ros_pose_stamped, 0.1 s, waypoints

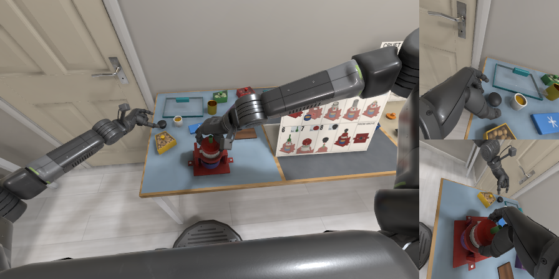R 383 -38 133, -1 -1 -100, 55 84 -1, 64, tips 14 7 125, 24 86 125, 6 86 125, -10 40 63, -21 39 58. L 593 211 69, 31 -70 -64, -91 -41 0, 52, tips 15 -1 124, 15 -92 126, 6 -44 74, -10 -40 66, -22 -39 60. Base. Head -5 53. Camera 66 -5 598, 59 -5 -81, -9 -100 0
right_pose: {position: {x: 0.3833, y: -0.0382, z: 0.1331}, orientation: {x: -0.285, y: -0.958, z: 0.006, w: 0.001}}
right_gripper: {position: 0.0636}
right_thumb: {thumb_x: 0.0143, thumb_y: 0.0071, thumb_z: 0.1246}
right_index: {index_x: 0.0236, index_y: 0.0856, index_z: 0.1254}
right_middle: {middle_x: 0.0059, middle_y: 0.0857, middle_z: 0.1251}
right_ring: {ring_x: -0.0096, ring_y: 0.0404, ring_z: 0.0634}
right_little: {little_x: -0.0208, little_y: 0.0395, little_z: 0.0576}
left_pose: {position: {x: 0.5933, y: 0.2110, z: 0.0691}, orientation: {x: 0.760, y: -0.493, z: 0.355, w: 0.229}}
left_gripper: {position: 0.0517}
left_thumb: {thumb_x: 0.0149, thumb_y: -0.0012, thumb_z: 0.1243}
left_index: {index_x: 0.0149, index_y: -0.0924, index_z: 0.1257}
left_middle: {middle_x: 0.0064, middle_y: -0.0435, middle_z: 0.0740}
left_ring: {ring_x: -0.0098, ring_y: -0.0400, ring_z: 0.0658}
left_little: {little_x: -0.0215, little_y: -0.0389, little_z: 0.0596}
base: {forward: 0.0000, left: 0.0000, turn_left: 0.000}
head: {pan: -0.087, tilt: 0.933}

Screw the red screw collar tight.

right_pose: {position: {x: 0.3817, y: -0.0379, z: 0.1332}, orientation: {x: -0.366, y: -0.931, z: 0.005, w: 0.002}}
right_gripper: {position: 0.0495}
right_thumb: {thumb_x: 0.0161, thumb_y: 0.0282, thumb_z: 0.1225}
right_index: {index_x: 0.0226, index_y: 0.0754, index_z: 0.1244}
right_middle: {middle_x: 0.0059, middle_y: 0.0754, middle_z: 0.1232}
right_ring: {ring_x: -0.0096, ring_y: 0.0404, ring_z: 0.0615}
right_little: {little_x: -0.0202, little_y: 0.0390, little_z: 0.0557}
left_pose: {position: {x: 0.5934, y: 0.2111, z: 0.0684}, orientation: {x: 0.758, y: -0.497, z: 0.354, w: 0.230}}
left_thumb: {thumb_x: 0.0150, thumb_y: -0.0013, thumb_z: 0.1243}
left_index: {index_x: 0.0150, index_y: -0.0918, index_z: 0.1256}
left_middle: {middle_x: 0.0064, middle_y: -0.0437, middle_z: 0.0736}
left_ring: {ring_x: -0.0099, ring_y: -0.0403, ring_z: 0.0654}
left_little: {little_x: -0.0213, little_y: -0.0389, little_z: 0.0597}
base: {forward: -0.0002, left: -0.0004, turn_left: 0.000}
head: {pan: -0.080, tilt: 0.933}
